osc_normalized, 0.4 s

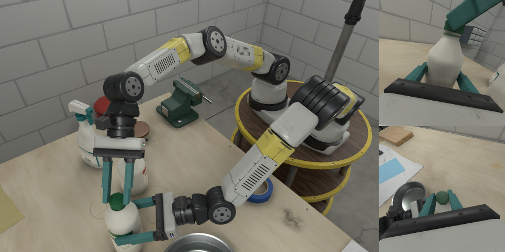R 890 49 225, 47 52 -71, 75 -66 1, 36. L 894 47 109, 84 -52 -18, -52 -85 0, 83. Camera 989 445 791, -46 -58 -67, -79 62 1

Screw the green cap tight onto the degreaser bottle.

[-0.002, 0.003, 0.000, 0.005, 0.012, -0.189, 0.48, 0.000, 0.000, 0.000, 0.000, 0.000, 0.000, -0.32]
